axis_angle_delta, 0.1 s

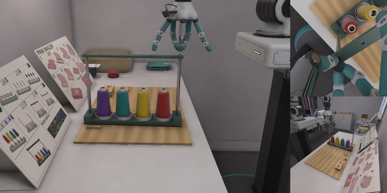R 429 110 305, 0 -1 -100, -7 -100 1, 11, tips 0 -14 146, 89 -29 145, 8 11 146, -8 11 146, -95 -31 143. Base. Camera 562 1058 471, -1 -94 -35, -100 1 1

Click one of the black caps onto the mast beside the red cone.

position: 0.0 0.1 -0.2; rotation: 0.99 0.09 -0.11 0.4; gripper: 0.0; thumb: 0.0 2.1 -1.5; index: 0.0 0.0 0.0; middle: -1.1 -1.6 -1.2; ring: 1.3 -1.6 -1.3; little: -0.5 -0.2 -0.4
base: 0.0 0.0 0.0
